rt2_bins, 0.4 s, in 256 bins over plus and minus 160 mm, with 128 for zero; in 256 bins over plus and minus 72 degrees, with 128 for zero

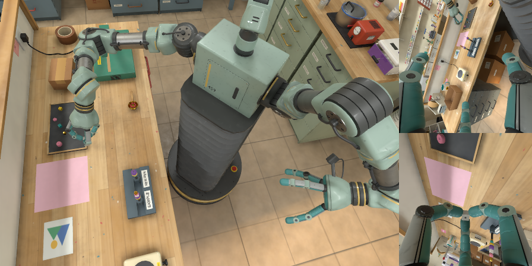R 523 -322 163, 41 7 -91, -51 85 -16, 12, tips 0 -14 132, 13 8 132, -12 6 132. L 330 351 382, 38 -79 -49, -89 -18 -41, 142, tips 0 82 147, 71 -41 147, -71 -41 147. Base. Camera 660 190 1037, -44 -19 -88, -57 81 11

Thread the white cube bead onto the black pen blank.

0 121 218 135 127 152 126 255 128 128 128 127 127 127 129 128 127 128 128 128 128 128 128 0 128 128 128 128 128 128 128 128 128 128 128 128
